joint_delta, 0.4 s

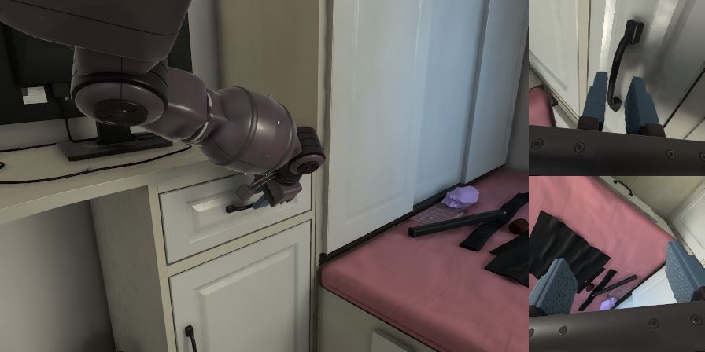R joints 77 65 -54 130 -97 95 -100, 518 -168 372, 0 0 -100, 0 100 0, 94. L joints 62 41 -65 73 13 -76 16, 748 295 91, 49 52 -70, 50 48 72, 22. Torso joints 163. Camera -1 214 369, 95 9 -30, 8 -100 -3

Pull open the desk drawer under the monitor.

R500499500500500500501500 L510461498393496567486497
